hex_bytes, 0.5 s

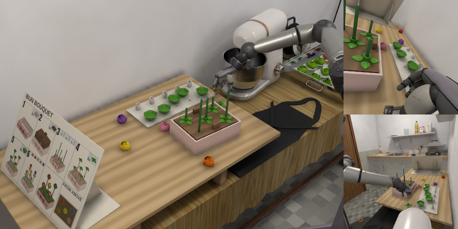R 231 963 1465, -2 93 -37, -100 0 7, 21, tips 13 16 105, 13 63 105, 5 36 62, -8 34 55. Base. Camera 1167, 1 59 80, 100 -2 0

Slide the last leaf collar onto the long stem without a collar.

6DF8138CB77780F970BB7800800800800800800800800800800800800800800800
